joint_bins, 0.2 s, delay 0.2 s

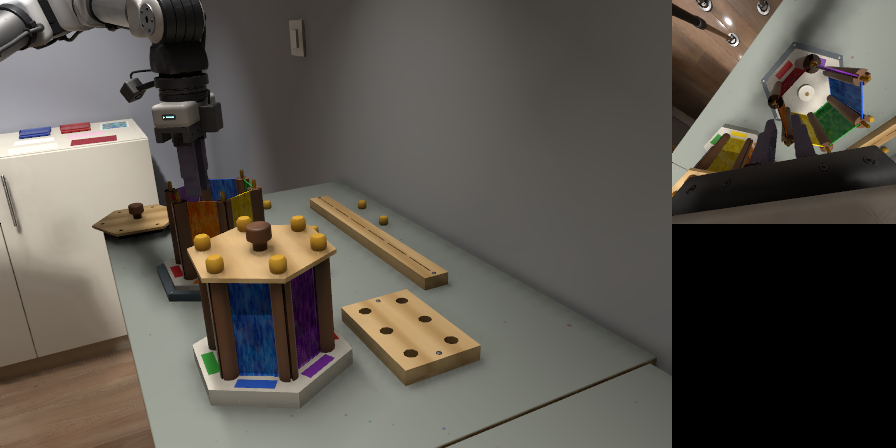R joints -71 107 82 134 72 84 -39, 576 6 163, 0 0 -100, 42 91 0, 22. Torso joints 624. Base. Camera 551 -798 388, 25 90 -35, 96 -29 -5

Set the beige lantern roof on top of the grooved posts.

98 115 121 138 131 139 166 100 128 128 128 128
